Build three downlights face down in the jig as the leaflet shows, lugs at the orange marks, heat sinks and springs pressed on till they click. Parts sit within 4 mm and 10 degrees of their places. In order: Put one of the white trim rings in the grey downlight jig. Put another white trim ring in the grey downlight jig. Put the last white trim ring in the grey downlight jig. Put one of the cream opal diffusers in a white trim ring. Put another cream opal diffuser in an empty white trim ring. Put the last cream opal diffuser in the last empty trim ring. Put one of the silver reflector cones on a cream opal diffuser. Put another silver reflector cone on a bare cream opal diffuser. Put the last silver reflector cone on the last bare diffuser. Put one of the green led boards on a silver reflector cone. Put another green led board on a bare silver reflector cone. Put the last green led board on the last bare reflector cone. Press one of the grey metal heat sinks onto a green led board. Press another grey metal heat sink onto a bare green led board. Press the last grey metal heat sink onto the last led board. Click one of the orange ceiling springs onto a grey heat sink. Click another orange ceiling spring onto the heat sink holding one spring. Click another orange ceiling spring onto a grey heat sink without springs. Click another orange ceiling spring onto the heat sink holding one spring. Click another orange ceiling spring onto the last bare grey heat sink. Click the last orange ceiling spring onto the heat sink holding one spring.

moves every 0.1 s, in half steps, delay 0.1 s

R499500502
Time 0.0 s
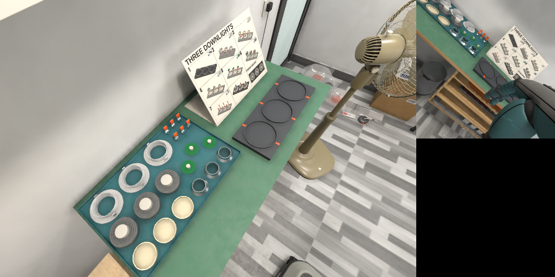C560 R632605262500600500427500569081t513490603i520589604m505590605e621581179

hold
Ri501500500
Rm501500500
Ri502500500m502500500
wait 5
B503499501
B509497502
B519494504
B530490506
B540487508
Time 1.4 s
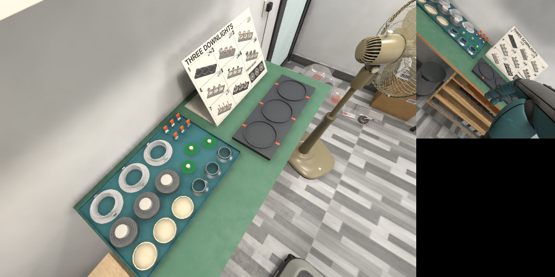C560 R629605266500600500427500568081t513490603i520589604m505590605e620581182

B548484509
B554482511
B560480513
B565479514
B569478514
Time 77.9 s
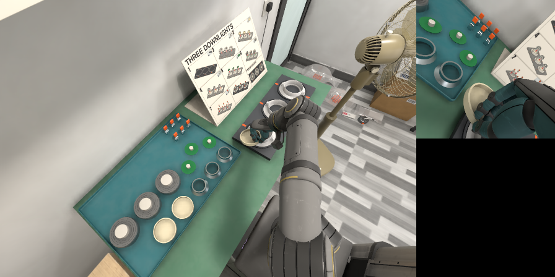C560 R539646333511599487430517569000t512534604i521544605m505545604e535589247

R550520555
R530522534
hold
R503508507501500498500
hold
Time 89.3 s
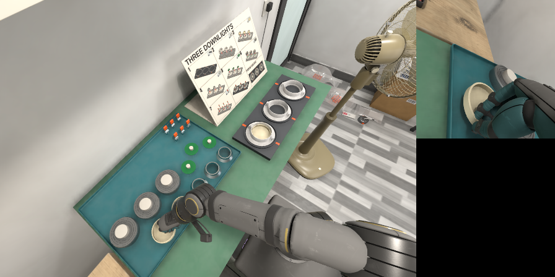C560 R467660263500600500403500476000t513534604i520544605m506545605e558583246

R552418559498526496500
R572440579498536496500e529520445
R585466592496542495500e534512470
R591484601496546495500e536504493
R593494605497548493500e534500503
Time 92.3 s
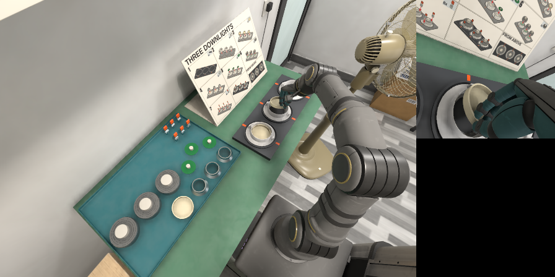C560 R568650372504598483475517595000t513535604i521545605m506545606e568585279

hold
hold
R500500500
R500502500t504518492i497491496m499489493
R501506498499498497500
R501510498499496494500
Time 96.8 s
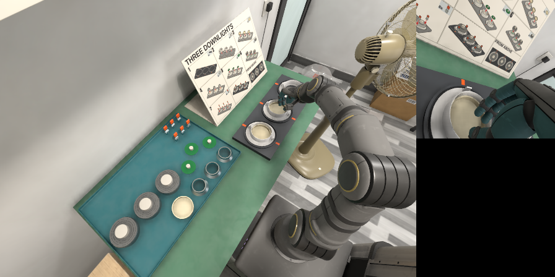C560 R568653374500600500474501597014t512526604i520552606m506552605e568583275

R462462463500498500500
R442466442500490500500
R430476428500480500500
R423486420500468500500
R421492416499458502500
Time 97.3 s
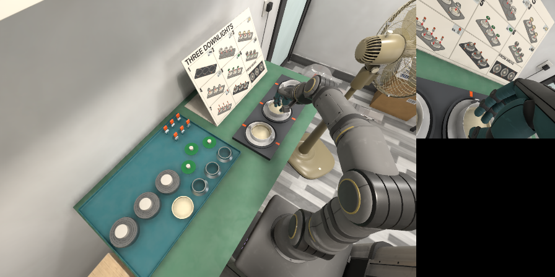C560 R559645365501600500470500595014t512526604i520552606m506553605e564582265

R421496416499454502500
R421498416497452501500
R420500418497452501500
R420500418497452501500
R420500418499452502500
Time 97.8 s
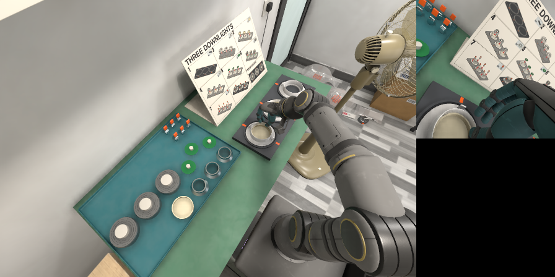C560 R542644347501600500441500581014t512526604i520552606m506553605e561582251

R418500417500452500500e498510456
R418500417500450500500e500510460
R420500418497450501500e503508466
R421500416497452501500
R421500416497452501500
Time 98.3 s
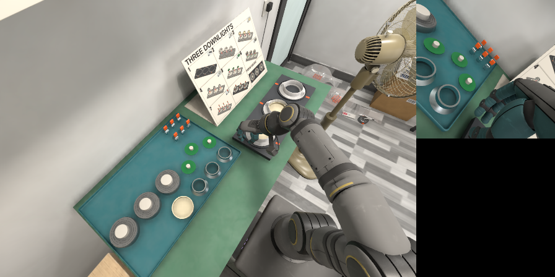C560 R525644329501600501416500555014t512526604i520552606m506553605e561584241

R418500417499452502500
R420502418499452502500
R420502418499452502500
R420500418499452502500e509500501
R420500418499452502500e504498508
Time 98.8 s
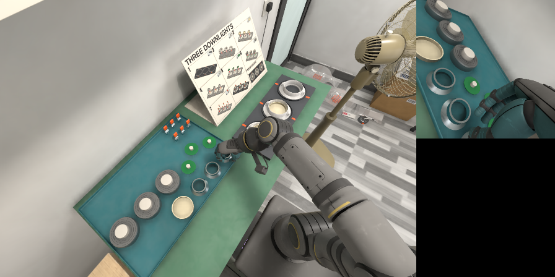C560 R507645310500600501402500522014t512526604i520552606m506553605e564585237

R420502418497452501500
R422510419498452499500
R423520420500456500500
R427536425499466502500
R434550433499478502500
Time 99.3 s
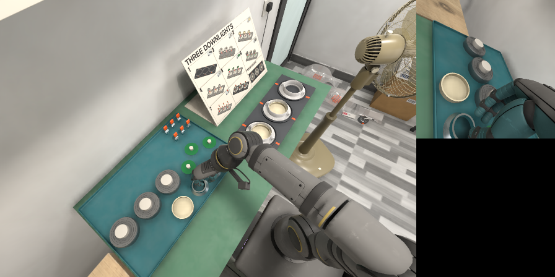C560 R490646292501600500401501486014t512526604i520552606m506553605e565584241

R449562450
R467564466
R484554485
R494538494
R498522499
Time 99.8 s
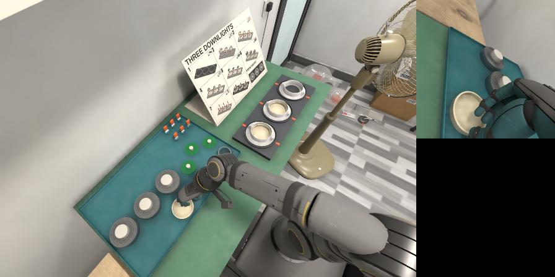C560 R480657282501600500403501476014t512526604i520552606m506553605e563582248

hold
hold
hold
R501500503
R501508503
R502518501
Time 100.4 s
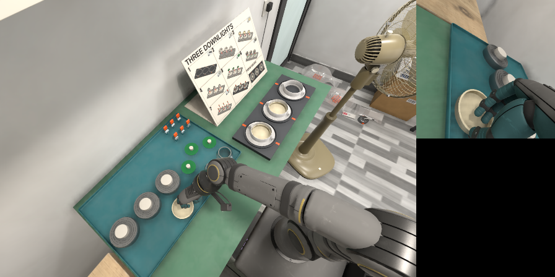C560 R480661281500600500403500477014t512526604i520552606m506553605e563582249

R502526501500498500500
R502530501
R501526503
R501520503
hold
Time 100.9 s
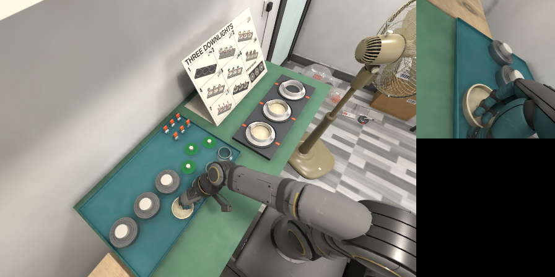C560 R480666281500600500403500476014t512526604i520552606m506553605e561582252

R500504500
hold
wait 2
Rt500503500i500496500m500497500
Rt500505500i500494500m500495500
Ri500493500m500494500
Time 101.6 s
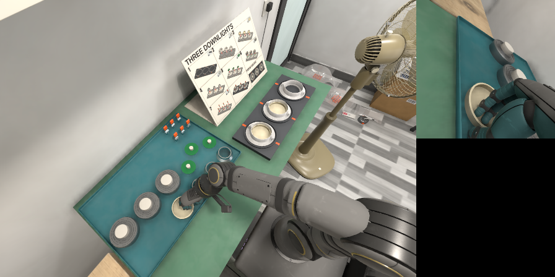C560 R480667281500600500403500476013t512526604i520552606m506552605e561582253

Rt500505500i500493500m500494500
Rt500504500i500494499m500494500
Rt500504500i500498499m500495500
R501498503t500503499i499496499m499498499
R501488503t501510496i498494498m499496497
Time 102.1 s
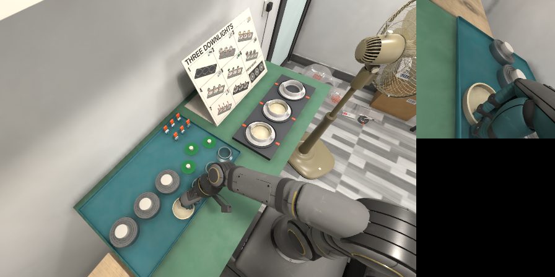C560 R480667281500600500403500476000t512531605i521544606m506544606e561582253

R501474503t502517493i497490496m499493495
R499448502t503519492i497489496m499491495
R502426504e513506456
R516412520500506500500e514508447
R535412542498514499500
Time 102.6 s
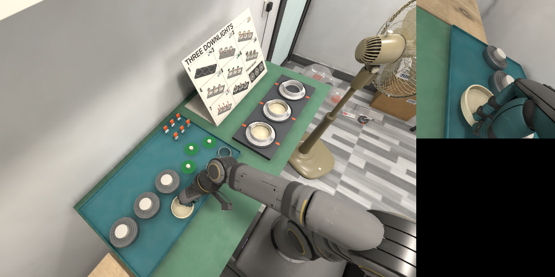C560 R480658281500600500403500476000t512533604i520542606m505544605e563582249

R557430566497526498500i497491496
R572452584495538497500
R582476593496544495500
R585490597496546495500
R585498600497546493500e486502496
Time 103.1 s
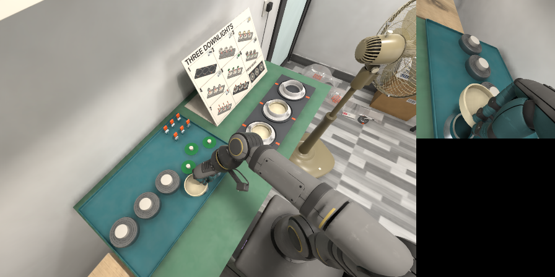C560 R494646296501600498400501499000t511532604i520541605m505544605e565584240

R585500600497548493500
R587500601497548493500i498494497
R587500601497548493500
R587502601498546496500
R586502598498546496500
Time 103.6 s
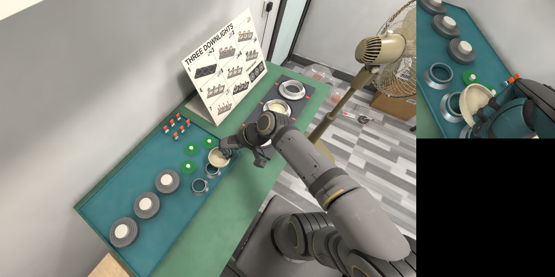C560 R513646317504600494406506533000t511532604i519541605m505544605e562584241

R586502598499546494500
R586502598497548493500
R585502600497548493500
R587502601497546493500
R587502601499546494500
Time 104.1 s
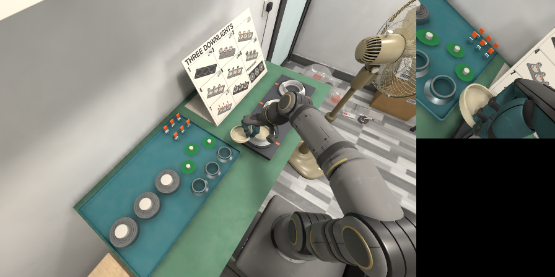C560 R531646338504599490423510563000t511532604i519541605m505544605e562582251

R585502600499546494500
R585502600498546496500
R585500600498548496500
R585502600499548494500
R585502600499548494500
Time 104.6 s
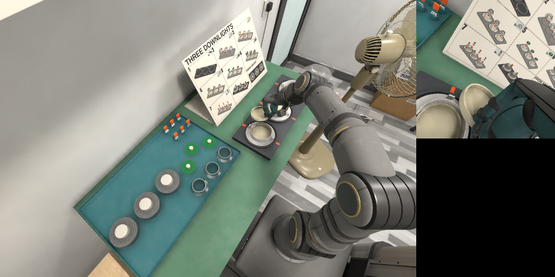C560 R548646357504599486447513583000t511532604i519541605m505544605e564582266

R585502600497546493500
R585502600497546493500e526526584
R583502599499546494500
R585502600499544494500
R583506599499532497500
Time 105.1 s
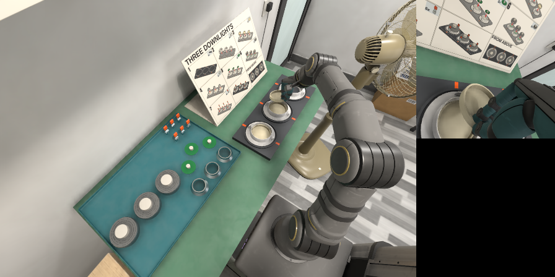C560 R567646377502598483479518596000t511532604i519541605m505544605e569586283

R582510597
R574516587
R562520572
R541524551
R522524532
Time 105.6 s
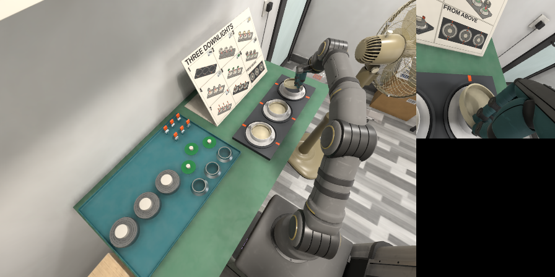C560 R586649398501598481493519598000t511532604i519541605m505544605e575600303

R510516514t505520492i499494498
hold
hold
hold
hold
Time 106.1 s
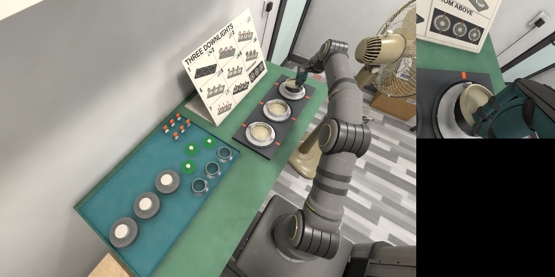C560 R588651401501598482493518598000t512533604i521542606m505544605e577604307

hold
hold
R496498499
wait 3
R500500500
R504500501501502503500
R510502499500504507500
R509506501500504507500
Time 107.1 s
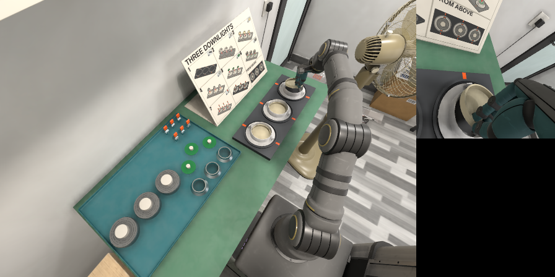C560 R588651401501598482493518598000t512533604i521542606m505544605e577604307

R504510501
R499514502
R498514499
R498514499
R498514499i497492497m500491495
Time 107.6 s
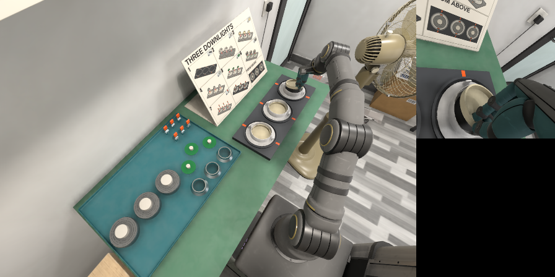C560 R589654401497598482494518598000t512533604i521542606m505544605e578605307

R500514500
R500514500
R499514502
R497512501
R497508501
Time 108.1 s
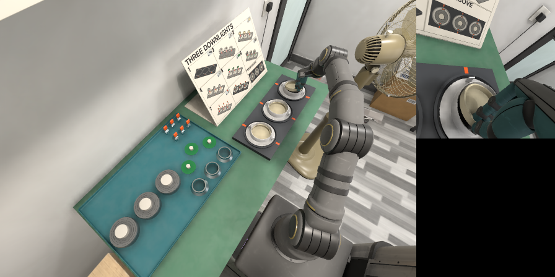C560 R589656401497598482494518598000t512533604i520542606m507544605e578605307

hold
hold
hold
Rt502511496i499496498m498495497
R499500502t500501500i500499500m500499500
R499500504t500499500i500501500m500501500
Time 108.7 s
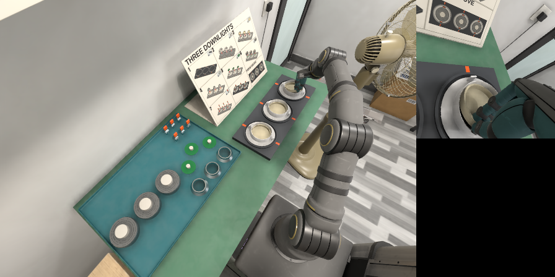C560 R589658401497598482494518598000t512533604i520542606m506544605e578605307

R498500506t500499500i500502501m501502500
R497498508t500499499i500503500m500502499
R497496508t501498499i501506501m500503499
R497488508t501494500i500512501m500507500
R500482507502500501500t501493500i500512500m499506500
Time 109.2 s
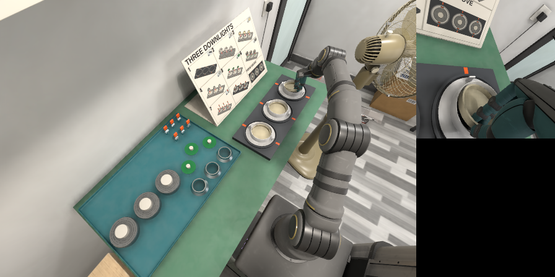C560 R589658402497598482494518598004t512529604i520543606m507547605e578606308

R499478504513500499500i500510500
R498478499524500497500t500499500i500502499m499501500
R498482496529500495500t500502500
R498486496527500496500t500503500i500498499
R499492497
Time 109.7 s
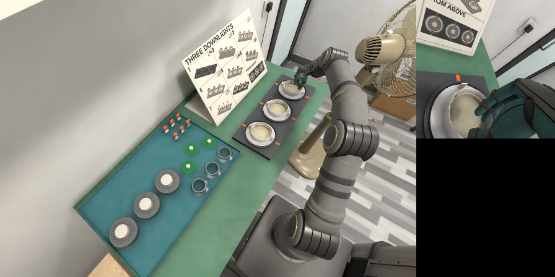C560 R589654403499600493494507600016t513524604i520553606m506552605e578601304

hold
hold
hold
R498486499t500497500i500503500m500504500
R493474496t500491500i500509500m500509500
R477462477t500486500i500514500m500514500
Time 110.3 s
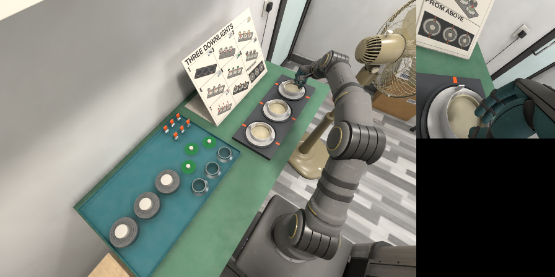C560 R589653403499600500494500600014t513526604i520553605m506553605e578598301

R457460457501498498500t500482500i500517500m500517500
R433466431500490500500t500484500i500516500m500516500
R418474417500482500500
R409486409500470500500
R407492405500464500500
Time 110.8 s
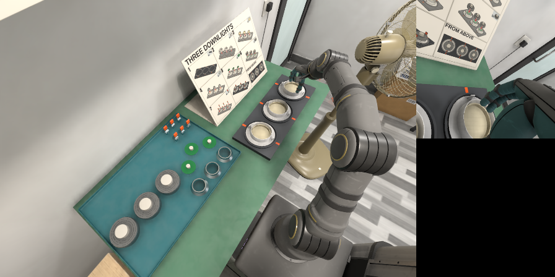C560 R579645393500600500490500599056t513505605i520574605m506574605e573590290

R405498404498458499500
R407500405497456501500
R407500405497456501500
R406500407499456502500
R407500405499456502500
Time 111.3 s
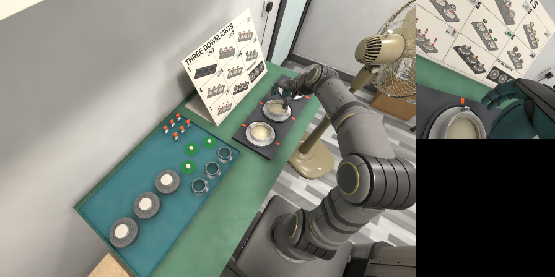C560 R559644372500600501461500592060t513503604i520575605m506576605e567583272

R404500405497456501500
R407500405498456499500
R404500405498456499500
R407500405499456502500e478504440
R406500407499456502500
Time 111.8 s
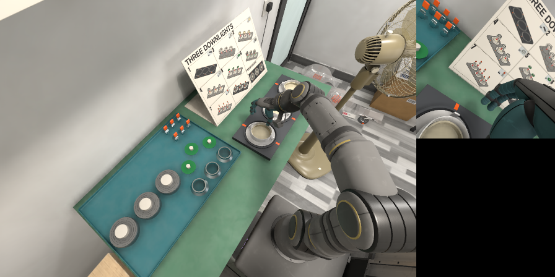C560 R539645352501600501434500575060t513503604i520575605m506576605e561581257

R406500407499456502500
R404500405497456501500
R404500405497456501500
R406500407497456501500
R406500407500456500500e500508467
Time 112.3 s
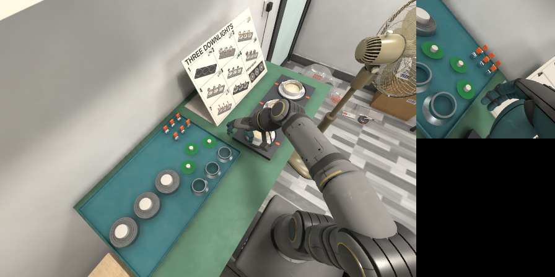C560 R519645331500600501414500551060t513503604i520575605m506576605e559583245

R406500407500456500500e502508472
R407500405500456500500e503506481
R406504407497458501500e508502491
R408518410499466502500
R415536418499478502500
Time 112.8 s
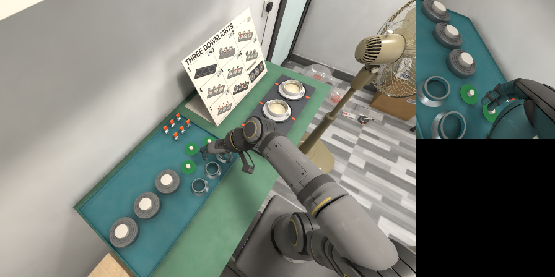C560 R499645310501600501402501520060t513503604i520575605m506576605e560584239

R435556435
R455566456
R477562477
R489546491
R498524499
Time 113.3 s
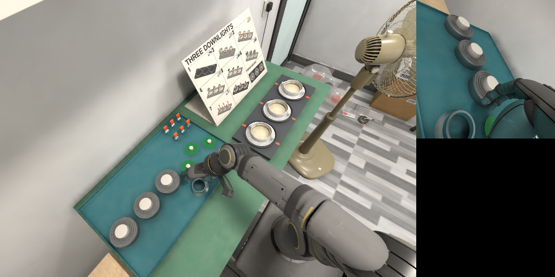C560 R485656297500600501401500510060t513503604i520575605m506576605e560584242

R500510500
hold
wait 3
R499500504
hold
hold
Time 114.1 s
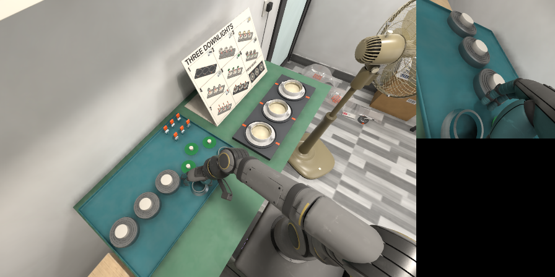C560 R485659296500600501401500511060t513503604i520575605m506576605e560583243

hold
R499508502
R498518503498500499500
R498526503
R501528503
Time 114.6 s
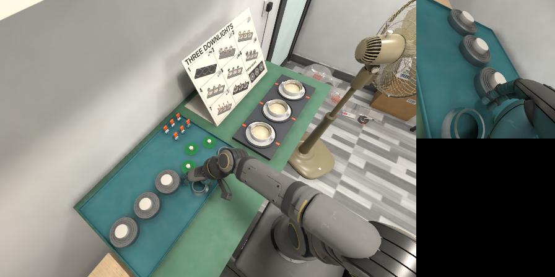C560 R485661297500600500401500511060t513503604i520575605m506576605e560583244

R501524503
R502518501499500502500
R499510502
hold
hold
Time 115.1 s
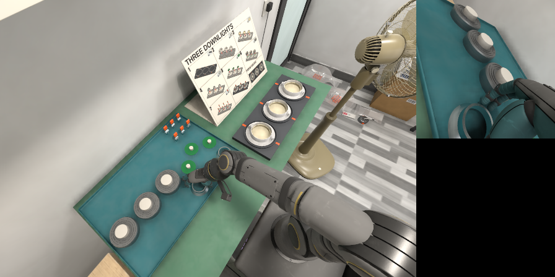C560 R485665297500600500401500511060t513503604i520575605m506576605e560582248

hold
Rt500504500i500497500m499497500
Rt500506500i500495500m499495500
hold
Rt500505500i500495500m500495500
Rt500504500i500495500m500495500
Rt500504500i500495500m500495500
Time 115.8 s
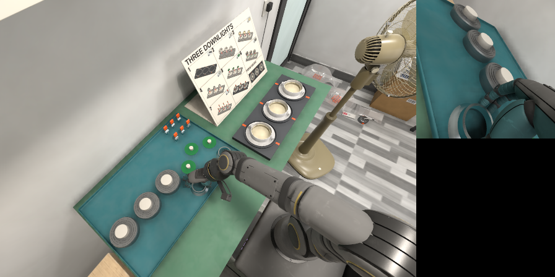C560 R485665297500600500401500511048t513509604i520570605m505570605e560582248

Rt500499500i500501500m500495500
Rt500506500i500498500m500499500
Rt501513499i499495500m500497500
Rt501519497i499492499m500494498
R501498503i499492499
R499490502t501517497i499490499m500491498
R501476503
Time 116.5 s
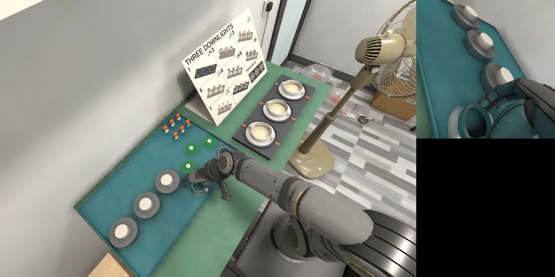C560 R485665297500600500401500511044t513512604i520569605m505568605e560582248

R502456504e498506467
R511440509500502500500
R527432525497514501500
R544434541496530502500
R562448558496540502500
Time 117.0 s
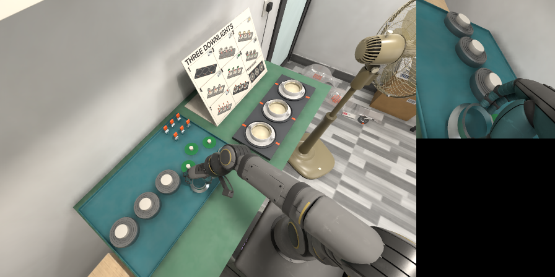C560 R486656298499600500401500513044t513511604i520568605m505568605e560584242

R571464566496544502500
R577478572496544502500
R580488572494546501500e483506489
R581494573496546502500e482504495
R580498572496546502500e481502504
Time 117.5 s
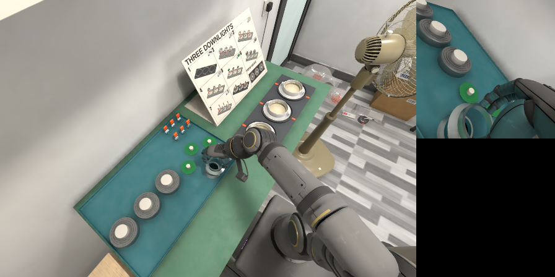C560 R501648312497600497410498543044t513511604i520568605m505568605e559586235

R578500574496544502500e486498514
R578500574496544502500e487494520
R580500575496544502500e488492526
R580500572496544502500
R581500573496546502500
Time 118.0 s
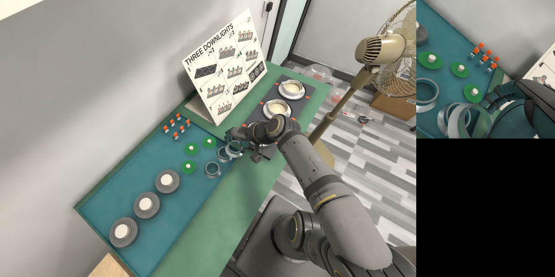C560 R517648326493600495427498568044t513511604i520568605m505568605e556585238

R580502572496544502500
R578504574496542502500
R578510571497534501500
R570514565499524502500
R558518553
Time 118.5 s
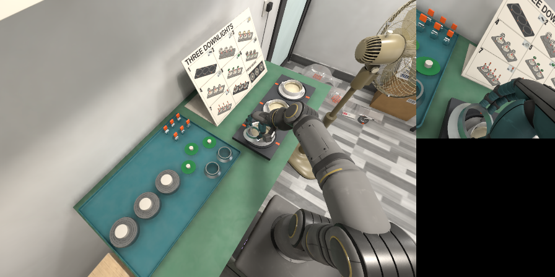C560 R536648343489599494455500589044t513511604i520568605m505568605e556583248

R538520537
R523520523501500498500
hold
R502508504
R500502500
